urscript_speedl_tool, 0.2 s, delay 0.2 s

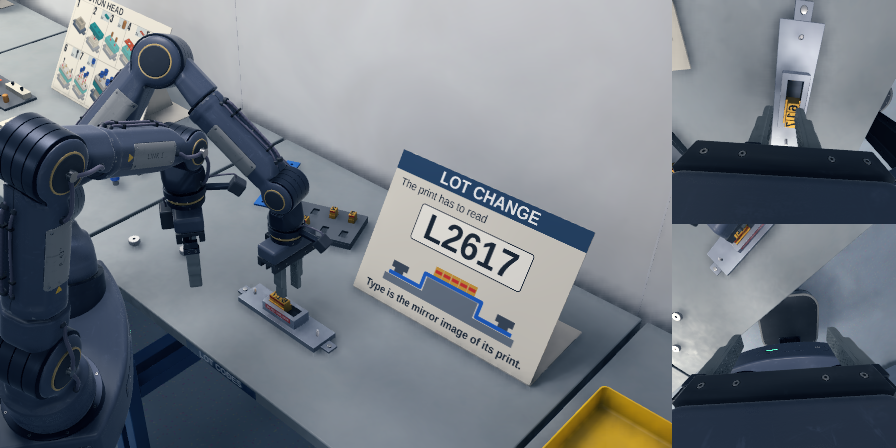R -245 921 1177, 0 100 0, 21 0 -98, 110. L -89 1075 1287, 0 100 0, -68 0 -73, 28. Base. Camera 1150, 0 58 81, 100 0 0

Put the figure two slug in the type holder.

speedl(in_tool([0.000, 0.000, 0.000, 0.00, 0.00, 0.00]), a=5) # right
rq_move(0) # right
speedl(in_tool([-0.085, -0.217, -0.019, -0.01, 0.00, -0.26]), a=5) # left
rq_move(183) # left
set_base([0.000, 0.000, 0.00])
